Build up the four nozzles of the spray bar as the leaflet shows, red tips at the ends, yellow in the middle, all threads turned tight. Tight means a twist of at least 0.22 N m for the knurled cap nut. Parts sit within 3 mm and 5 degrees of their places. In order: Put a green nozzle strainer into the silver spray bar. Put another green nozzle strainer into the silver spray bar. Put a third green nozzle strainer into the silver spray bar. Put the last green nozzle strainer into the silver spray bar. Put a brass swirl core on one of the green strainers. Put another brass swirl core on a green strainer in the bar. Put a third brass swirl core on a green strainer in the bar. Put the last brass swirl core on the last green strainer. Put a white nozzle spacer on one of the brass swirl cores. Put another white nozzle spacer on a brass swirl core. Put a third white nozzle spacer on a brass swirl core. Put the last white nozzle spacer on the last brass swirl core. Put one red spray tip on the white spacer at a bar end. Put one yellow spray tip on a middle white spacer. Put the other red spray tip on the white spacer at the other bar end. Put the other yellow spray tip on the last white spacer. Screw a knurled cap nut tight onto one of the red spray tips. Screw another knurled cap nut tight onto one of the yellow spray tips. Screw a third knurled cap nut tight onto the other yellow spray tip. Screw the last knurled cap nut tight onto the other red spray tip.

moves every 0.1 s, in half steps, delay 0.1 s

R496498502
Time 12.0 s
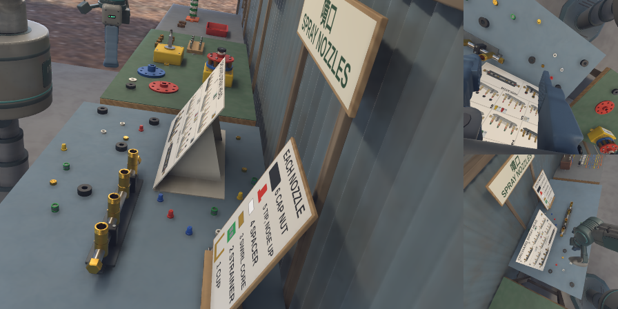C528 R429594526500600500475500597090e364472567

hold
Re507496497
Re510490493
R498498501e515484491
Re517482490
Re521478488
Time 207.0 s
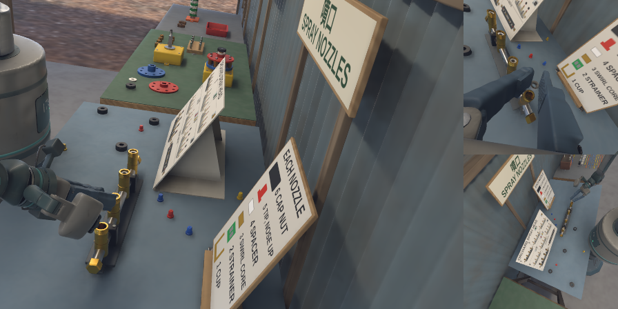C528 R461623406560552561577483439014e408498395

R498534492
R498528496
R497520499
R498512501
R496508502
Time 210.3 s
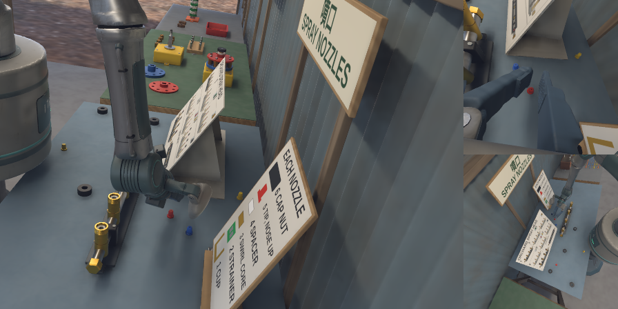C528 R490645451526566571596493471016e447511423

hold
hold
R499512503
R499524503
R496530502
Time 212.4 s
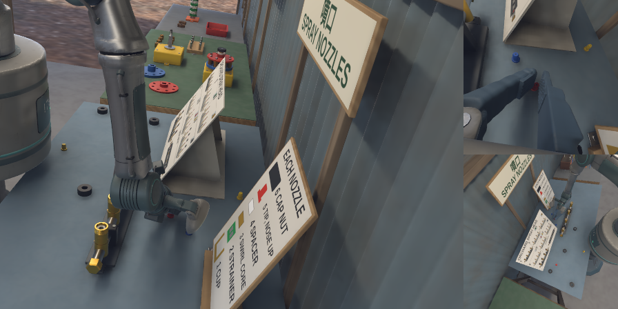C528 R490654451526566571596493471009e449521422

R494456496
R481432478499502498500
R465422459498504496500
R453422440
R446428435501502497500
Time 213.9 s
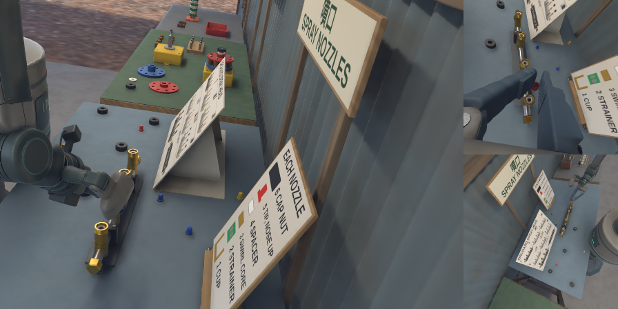C528 R460620411535565567592487464009e415491403

hold
hold
R498510490
R499524478
R498534477
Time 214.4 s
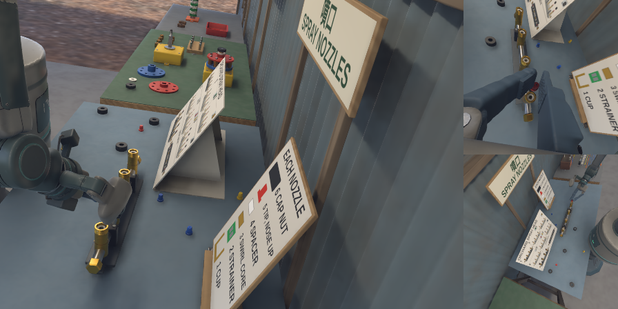C528 R459622409535565567592487464009e415493402

R500534485
R499528494
R497520499
R496514502
R498510501
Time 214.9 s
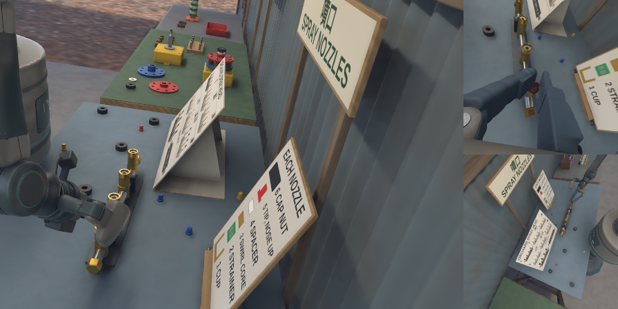C528 R460630406535565567593487464009e416501398

R498506501
hold
R497500503
hold
hold
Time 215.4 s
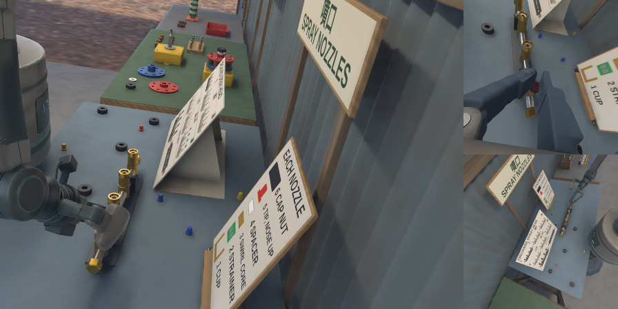C528 R460631406535565567592487464009e416502398

R498498501
R498498501500500500507
hold
hold
hold
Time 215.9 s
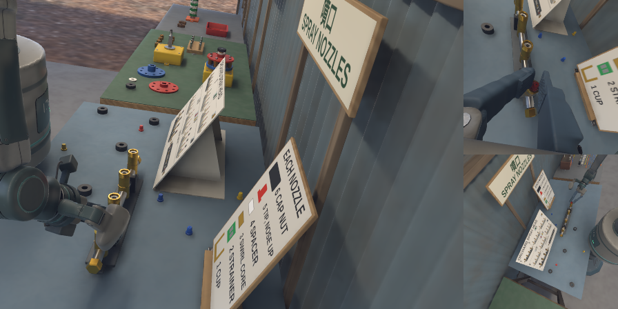C528 R460631406535565567592487464016e416502398

hold
hold
R498476501
R497450497
R488426479
R480424467
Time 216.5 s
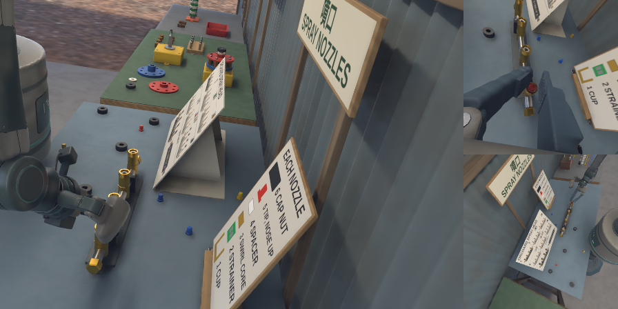C528 R460625406535565567592487464016e415499399

R494468483
R517524518
R541562550498500501500
R550566565496500500500
R559550574492502502500
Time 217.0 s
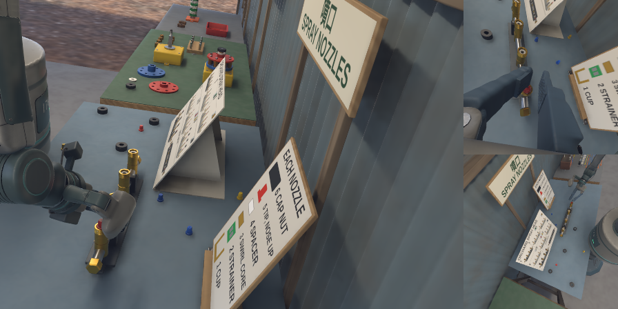C528 R463626408535566567593487464016e416497400

R565530578488502503500
R572508579485504507500
R575494580485504507500
R576480577487504506500
R575472576489504505500
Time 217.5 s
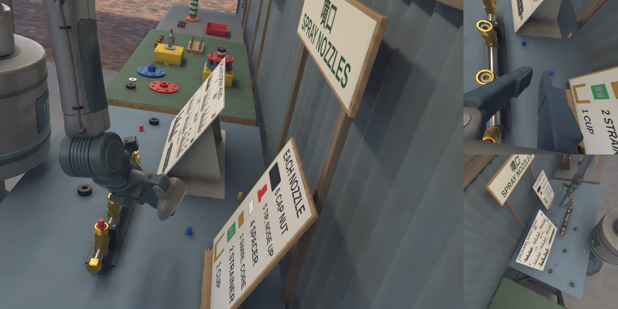C528 R482631427533574559592488464016e432496413

R576466573493506503500
R575464576495508504500
R575462576499508503500
R575460576501508502500
R574462574503508501500
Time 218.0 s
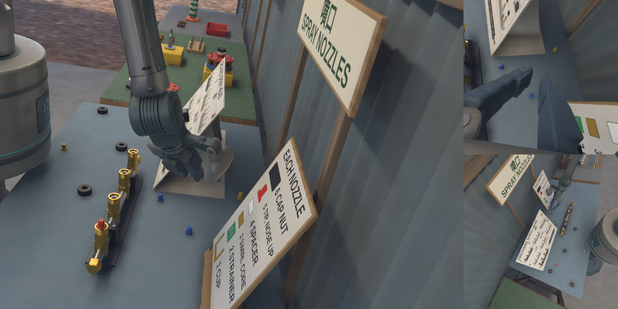C528 R502623446533578553591490459016e442488433

R574466574504508500500
R572476570504508500500
R566486566504506498500
R556498558504504498500
R548510551
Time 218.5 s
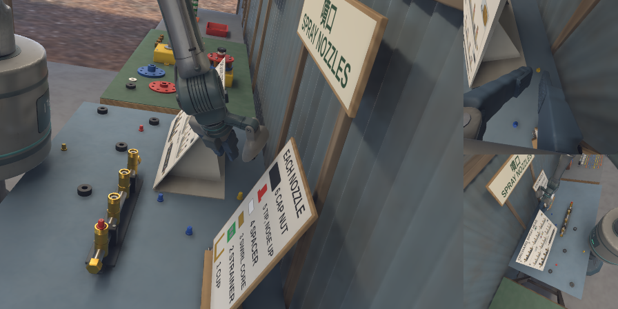C528 R520618464535577553588492453016e448487447

R540524543
R534532539
R528542536
R524550528
R520558524
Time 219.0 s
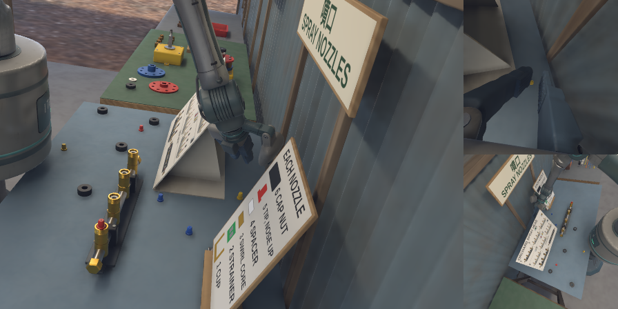C528 R530626475536576554588492453016e455496454

R514560520
R508562516
R506560513
R502550508
R500536504
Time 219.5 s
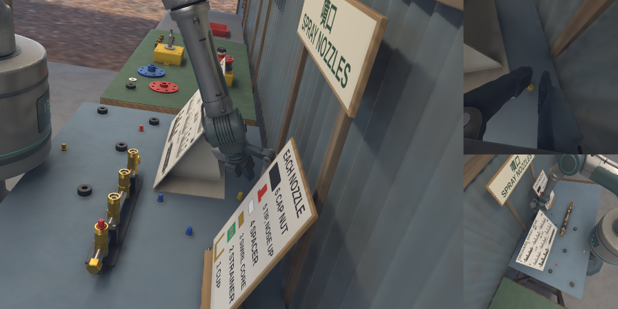C528 R534642479536576554588492453016e461510456

R497518503
hold
hold
hold
R498510501
R498524501
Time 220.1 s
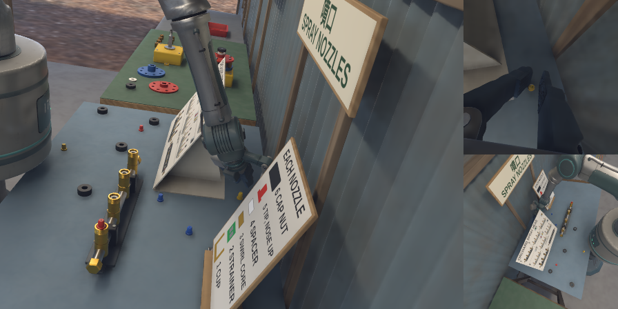C528 R534646479536576554588492453016e462515456

R498532501
R498526501
R497520499
R497514499
R496510502
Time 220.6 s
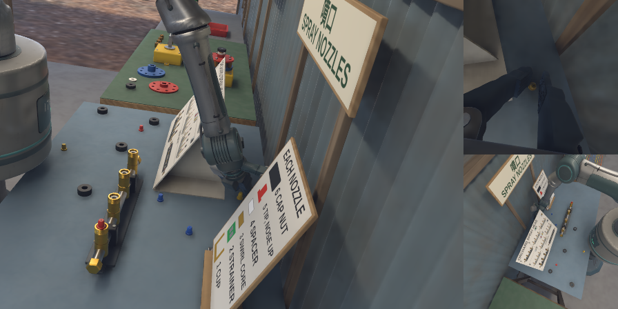C528 R534653479536576554588492453016e464521456

R496506502
hold
hold
R498496501500500500492
hold
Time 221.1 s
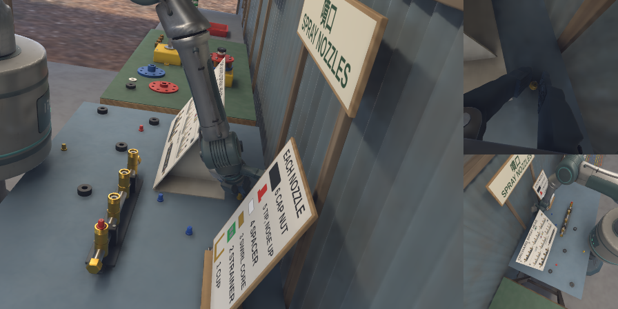C528 R534655479536576554588492453016e464523456

hold
hold
R496496502499500498497
hold
R499496503500500500497
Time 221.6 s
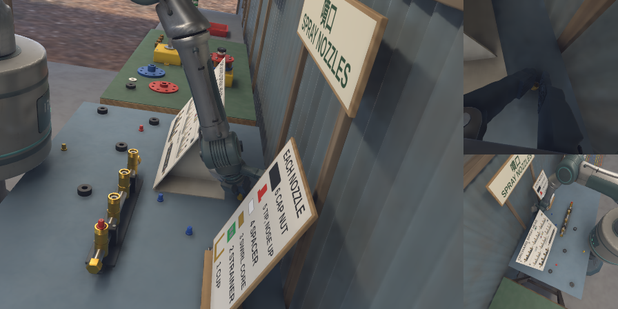C528 R534655479536576554588491453010e464523456

R499498503
hold
hold
R496480500
R496460500
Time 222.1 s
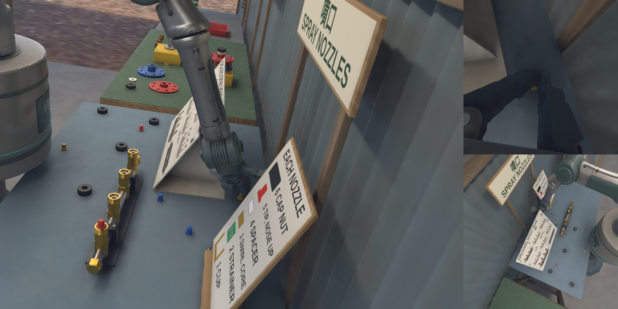C528 R534655479536576554588492453010e464523456

R492436493499502498500
R486426484498506501500
R480422472495516503500
R477428464491526504500
R468442455489532505500
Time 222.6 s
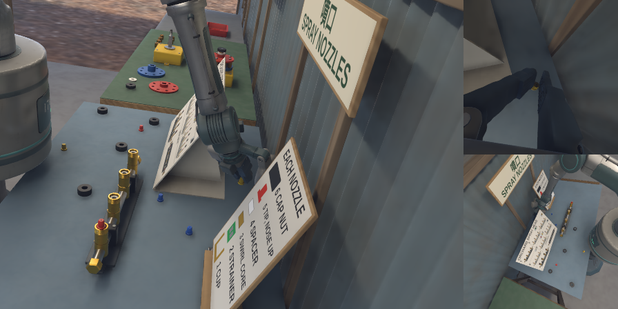C528 R531639474540578549584491446010e460508455

R463452449490534507500
R458462442490534507500
R456466439490534507500
R452470434490534507500
R447470428491534509500
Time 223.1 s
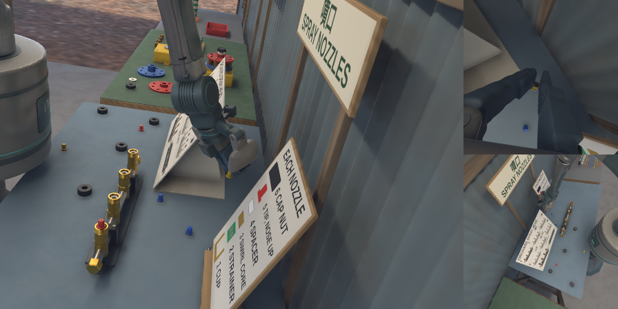C528 R522628460547583529565489424010e452490454

R437470417491530509500
R429468405492526506500
R422468399495514503500
R421468400497500499500
R421468400499482494500
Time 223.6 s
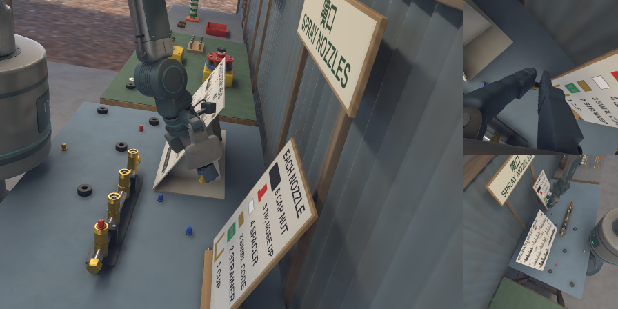C528 R505620437548587514548487413010e441478446

R421468405502468490500
R415470412508458488500
R406474420511450486500
R393482431514446487500
R383488442515448489500
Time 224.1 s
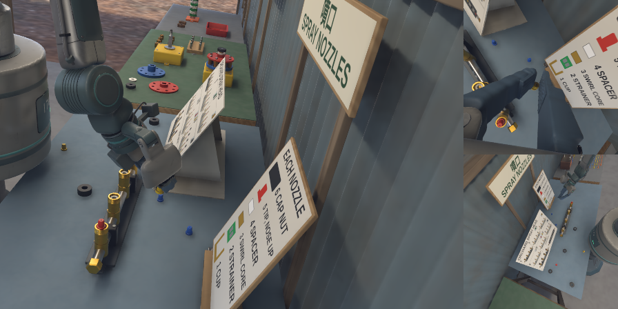C528 R484613413549580534572485433010e424475424

R374498457510462493500
R371506474505478497500
R374516503
R386524531
R436528571
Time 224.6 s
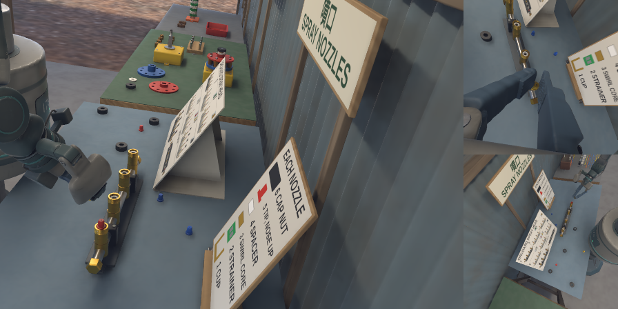C528 R452615406542575550585485450010e408479407

R492524603
R540518616
R561512608
R559506585
R545502563
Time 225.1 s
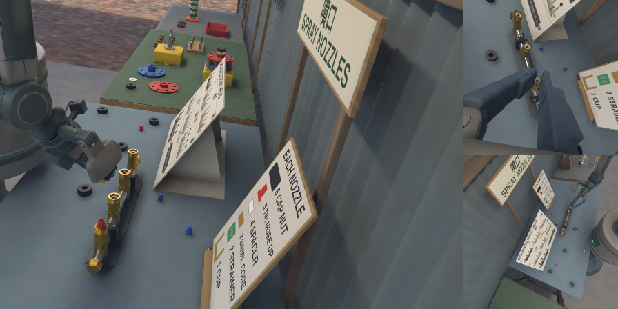C528 R456620430542576550586486451009e415478413

R522500534
hold
hold
hold
R498500490
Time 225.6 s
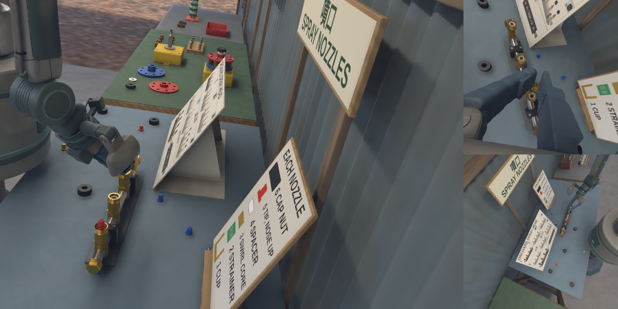C528 R460621436542576550586486450010e421478418

R498506481
R497514479
R498522486
R497528488
R497530488
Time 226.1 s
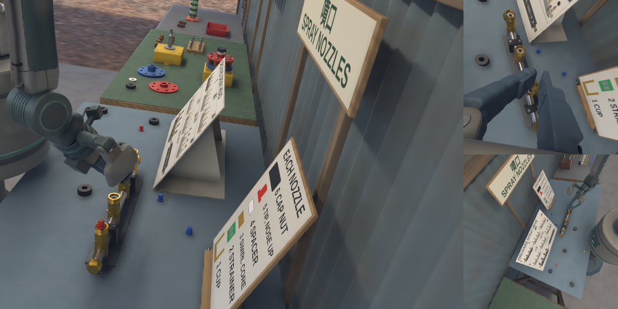C528 R460625432542576550586486451010e421482415

R497528493
R498520496
R498514501
R498510501
R497506503
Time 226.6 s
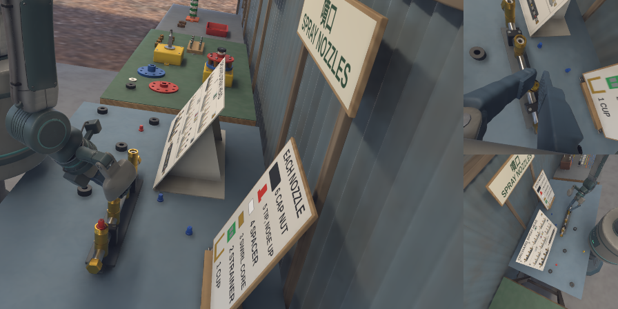C528 R460631431542576550586486451010e423488411

R496504502
hold
hold
hold
R498500501500500500506
hold
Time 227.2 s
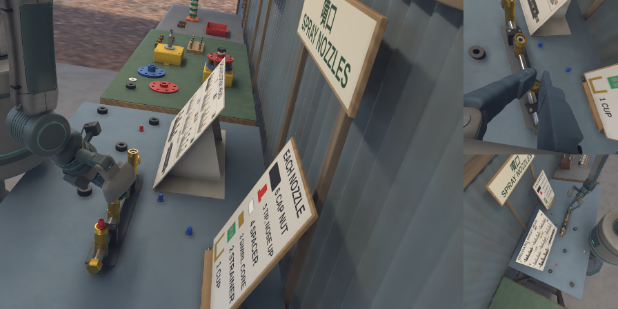C528 R460632431542576550586485450009e423489410

hold
hold
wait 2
R499476503
R500454509
R497448541502498499500
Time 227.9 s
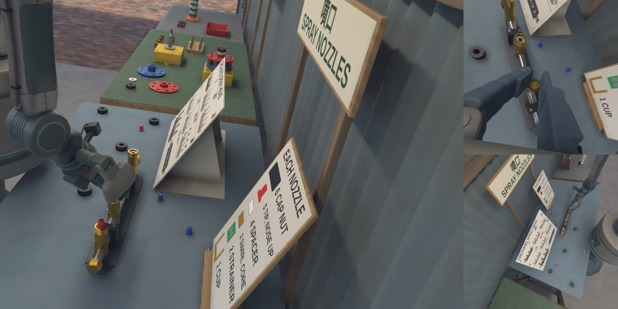C528 R460631431542576550586486450016e423488411

R491460581504496498500
R491476608504494500500
R490490617504494500500
R490500617504494500500
R488504616504494500500
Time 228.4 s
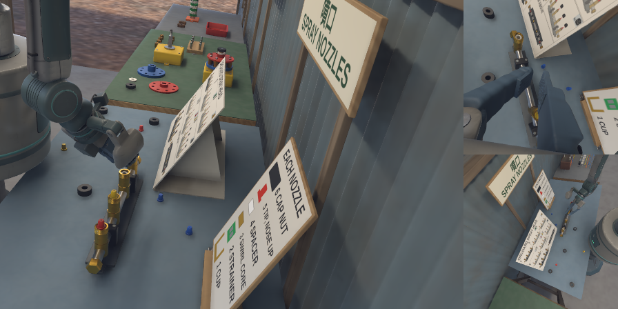C528 R459623450540575553587487453016e427480422

R488504616504494500500
R487506619506494499500
R488506618505492497500
R488506618506492499500
R488506618504492500500
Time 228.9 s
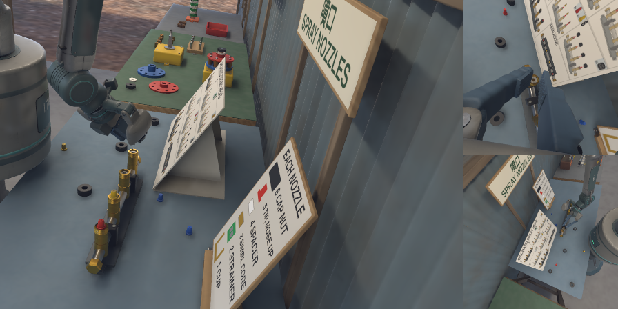C528 R457625480537573558590488457016e441483438

R488506618504494500500
R488506618506494499500
R488506618506494499500
R488506616506492499500
R488506616504492500500
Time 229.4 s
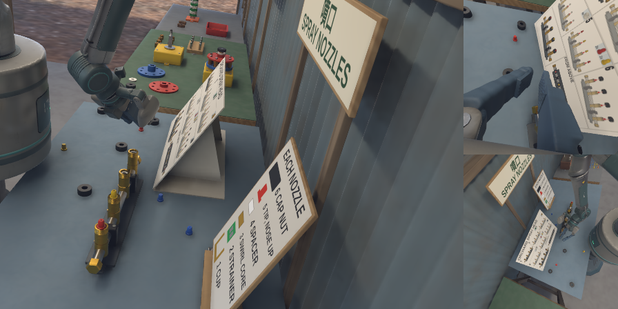C528 R455627510533570563592490462016e454489466

R488508616506494499500
R488512618506494499500
R489520615504494500500
R490528611504494500500
R489544600504494500500
